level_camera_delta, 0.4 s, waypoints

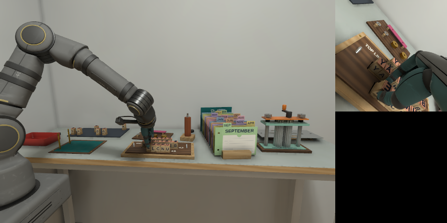R -78 246 658, 1 99 11, 14 -11 98, 7, tips 13 25 104, 13 51 105, 5 37 54. Base. Camera 292, 0 18 98, 100 2 0

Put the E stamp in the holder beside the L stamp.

R501506505487500501493t500507498i501492498m500500500 B500500500
